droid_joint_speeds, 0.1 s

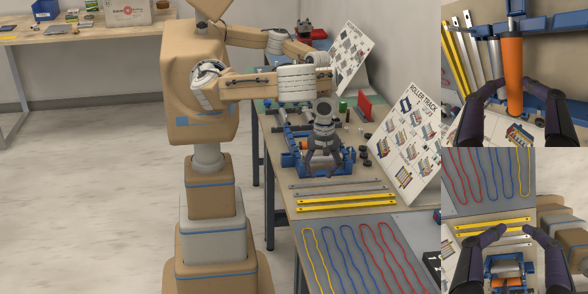R joints 118 48 -125 119 -69 9 -12, 342 -328 185, 0 0 -100, -98 18 0, 27, tips 0 -22 146, 0 21 147. L joints 79 6 -92 66 -65 1 57, 432 23 89, -1 -34 -94, 1 94 -34, 25, tips 0 20 146, 0 -22 146. Torso joints 577. Base. Camera -5 -1510 995, 3 86 -50, 100 -7 -5

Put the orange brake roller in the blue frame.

[-0.01, 0.00, 0.00, 0.00, 0.01, -0.01, 0.00, 0.78, 0.000, 0.000, 0.000, 0.000, 0.000, 0.000, -0.09, 0.00, -0.15, -0.05, 0.17, 0.00, -0.04, 0.92, 0.000, 0.000, 0.000, 0.000, 0.000, 0.000, 0.004, 0.000, 0.000, 0.00]
